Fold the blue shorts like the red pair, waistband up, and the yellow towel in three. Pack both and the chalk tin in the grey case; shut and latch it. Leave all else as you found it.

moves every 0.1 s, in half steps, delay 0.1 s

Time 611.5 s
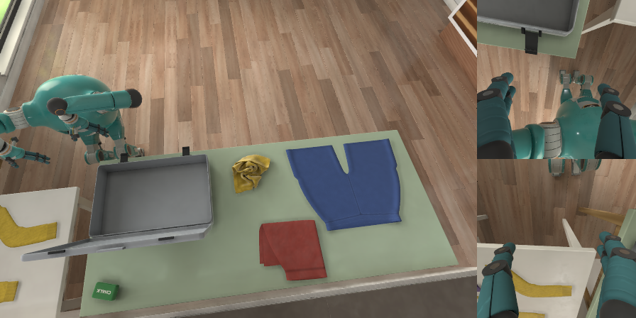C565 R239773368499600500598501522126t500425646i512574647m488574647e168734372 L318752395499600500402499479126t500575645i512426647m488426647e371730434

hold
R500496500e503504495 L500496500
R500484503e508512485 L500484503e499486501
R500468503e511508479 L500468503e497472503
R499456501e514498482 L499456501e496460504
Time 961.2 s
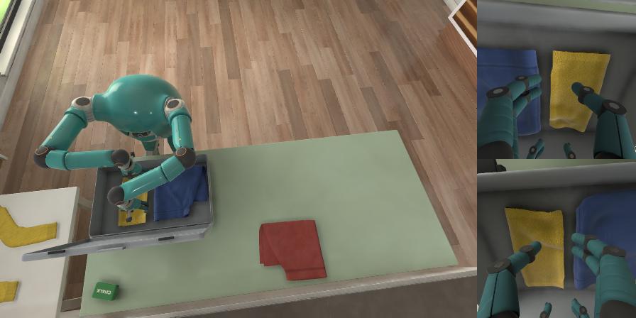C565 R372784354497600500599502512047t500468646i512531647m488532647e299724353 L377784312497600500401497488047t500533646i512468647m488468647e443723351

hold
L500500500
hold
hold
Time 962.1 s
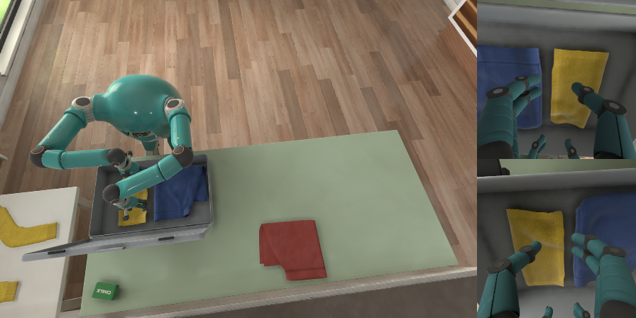C565 R370784355500600500599500513047t500468646i512531647m488532647e296724353 L377780313500600500401500488047t500533646i512468647m488468647e441721352

R478550517 L514468522
R481556514 L521464527500502500500
R487554512 L528460534500504500500
R494548508 L533462537500504500500e538474525
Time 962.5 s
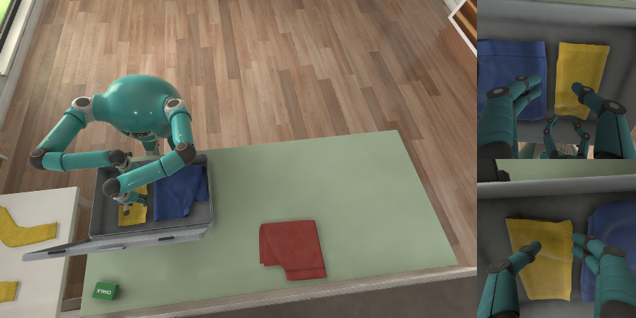C565 R366795358500600500599500512047t500468646i512531647m488531647e292729352 L380774318500600500401500488047t500533646i512468647m488468647e446718354

R496538504 L535468536501504499500
R497528503 L534472532501504499500
R499520501 L528478526500504500500
R500514500 L522486518500504500500
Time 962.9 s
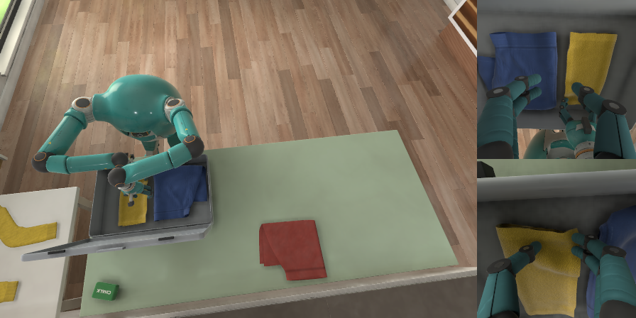C565 R365803360500600500599500512047t500467646i512531647m488531647e291734351 L387766326501600500400501492047t500533646i512468647m488468647e454713359

L511494509
R500502500 L503498503
Rt500501500
Rt500501499m500500499
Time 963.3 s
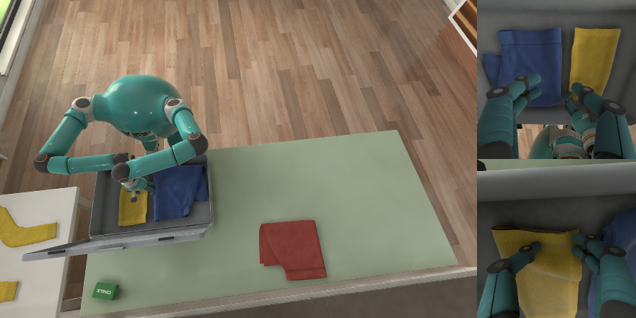C565 R365805360500600500599500512046t500468645i512531647m488531646e291735351 L390764328501600500400500493047t500533646i512468647m488468647e457712361

hold
R500502500
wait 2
R501502501
R501502504
R498502507t500500501i500499500
R500500508m500500501
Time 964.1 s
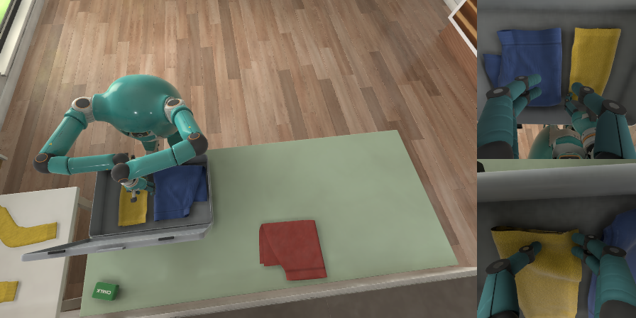C565 R365806360500600500599500512046t500468645i512531647m488531646e292735351 L390764328501600500400501493047t500533646i512468647m488468647e457712361

R498502510
R498502510
R498502510
R500502508
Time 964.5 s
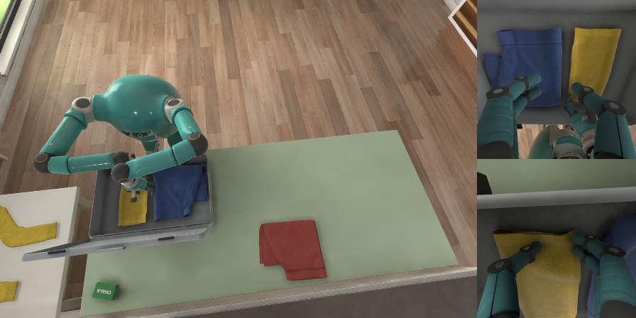C565 R364806362500600500599500512046t500468646i512531647m488531647e292735351 L390764328501600500400501493047t500533646i512468647m488468647e457712361

R500502508
hold
hold
R500502503t500499500
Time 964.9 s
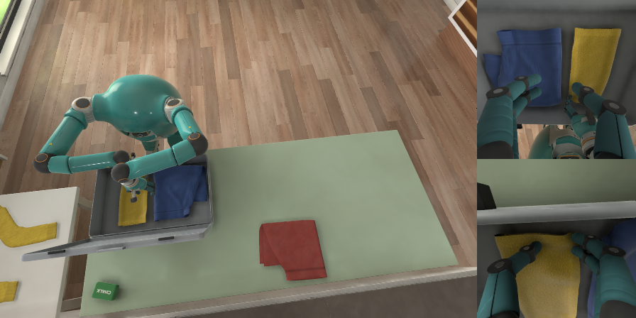C565 R364806363500600500599500512046t500468646i512531647m488531647e292735351 L390764328501600500400501493047t500533646i512468647m488468647e457712361

hold
hold
hold
R500484500500502500500t500497500i500502500m500501500 L505498506
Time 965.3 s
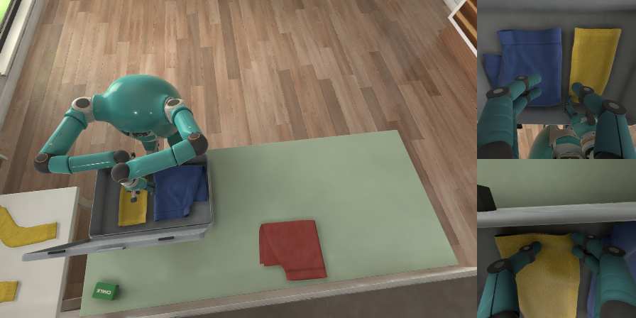C565 R364806364500600500599500512046t500468646i512531647m488531647e292735351 L390764328501600500400501493047t500533646i512468647m488468647e457712361

R499464501t500495499i500504499m500504499 L510494515
R497446503500504500500t500493499i500506499m500506499 L518490524501502501500
R494434502500508500500t500497500i500504500m500504500 L522488531501504501500
R490422501500512500500t500494500i500508500m500507500 L526488538
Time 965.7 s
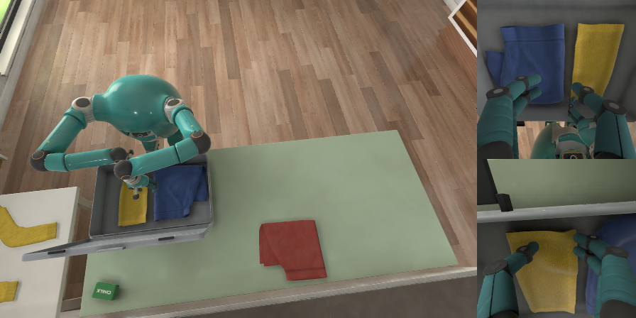C565 R364797364500600500600500510055t500463645i512535646m488535646e291731352 L393763332500600500400500494047t500533646i512468647m488468647e460712363

R482416500500516500500t500496500i500505500m500505500 L529490541500502500500
R472416501500520500500t500491500i500510500m500510500e466448525 L533490546500504500500
R463422504500522500500t500497500i500504500m500504500e459452529 L533490549
R457440503500526500500t500490500i500510500m500510500e453466528 L530492546501504501500
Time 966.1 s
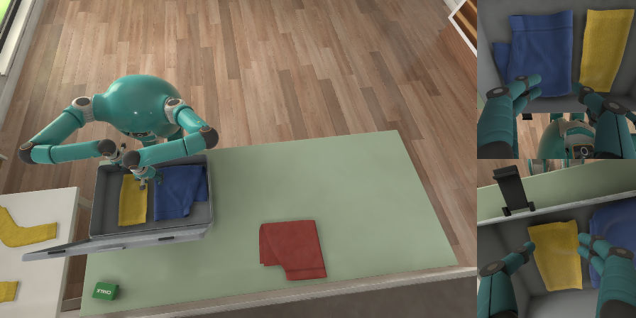C565 R359779364500600500600500497069t500456645i512542646m488543647e286721356 L400761342500600500400500497047t500533646i512468647m488468647e468712369

R452460503500528500500t500497500i500503500m500503500e450478528 L527496540
R446470503503530500500t500490500i500510500m500509500e446486529 L526496536501502499500
R442474501503530500500t500497500i500503500m500503500e441488533 L526496533
R436478503500528500500t500491500i500509500m500509500 L525496531500502500500
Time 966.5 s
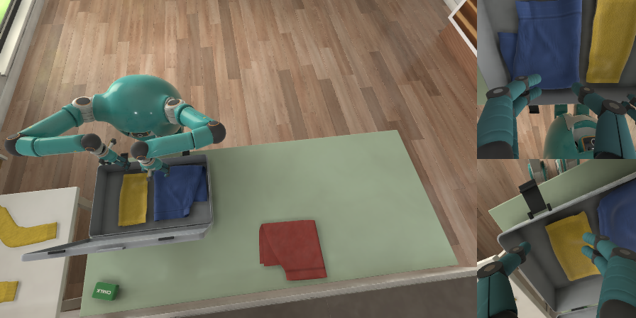C565 R348770365501600500597499475084t500449645i512550647m488550647e274716363 L406759350500600500400500499047t500533646i512468647m488468647e475712375

R432482505500528500500t500498500i500502500m500503500 L524496533
R426482504501530501500t500492500i500509500m500509500 L522496531501502499500
R419482502501530501500t500498500i500502500m500502500 L522498528501502499500
R413484502501530501500t500491500i500509500m500509500 L521498527
